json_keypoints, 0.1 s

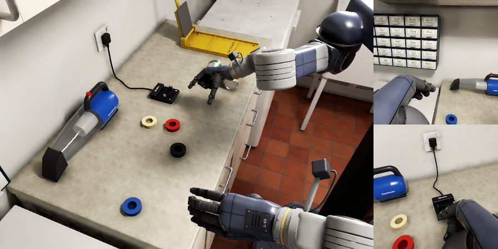R 407 -424 120, 67 16 -73, 25 -97 1, 65, tips 15 -8 124, 15 101 125, 6 44 74, -10 40 66, -22 39 59. L 596 75 289, 0 -72 -69, -91 29 -30, 96, tips 15 12 123, 21 -106 124, 4 -106 125, -13 -107 122, -28 -104 102. Camera 794 356 830, -28 -65 -71, -92 39 0
{"right": {"points": [327.1, -444.0, 206.8, 396.3, -383.1, 119.0, 417.8, -465.2, 120.1], "thumb": [15.2, -7.7, 124.3], "index": [15.5, 100.7, 125.2], "middle": [5.9, 43.6, 74.5], "ring": [-9.7, 40.1, 66.1], "little": [-21.6, 39.1, 59.4]}, "left": {"points": [596.6, 161.5, 371.6, 543.5, 91.6, 271.3, 648.9, 58.0, 306.1], "thumb": [15.0, 11.9, 123.1], "index": [21.1, -105.6, 124.2], "middle": [4.0, -106.2, 125.3], "ring": [-12.6, -106.9, 121.5], "little": [-28.1, -104.4, 102.2]}}

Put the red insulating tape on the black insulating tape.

{"right": {"points": [367.1, -441.5, 170.4, 440.2, -382.6, 84.5, 459.4, -465.1, 86.1], "thumb": [15.2, -7.1, 124.3], "index": [15.5, 100.9, 125.1], "middle": [6.0, 43.6, 74.6], "ring": [-9.8, 40.4, 66.2], "little": [-21.5, 39.2, 59.3]}, "left": {"points": [597.2, 161.6, 371.4, 544.1, 91.7, 271.1, 649.5, 58.1, 305.9]}}
